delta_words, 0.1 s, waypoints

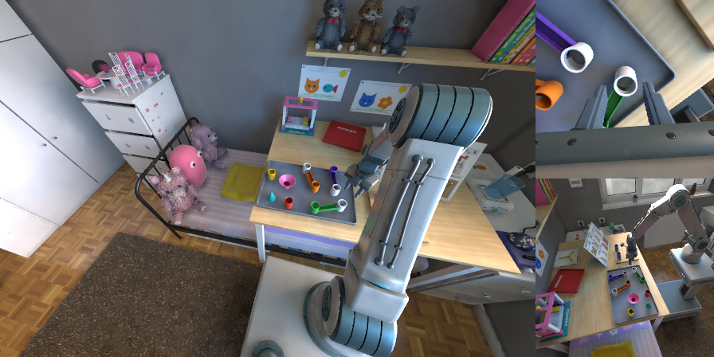R 371 643 454, 0 100 0, 61 0 -80, 42. Base. Camera 783, 0 77 63, 100 0 0

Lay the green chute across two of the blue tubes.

R left 25 down 7 near 6 cw 10 B500500500
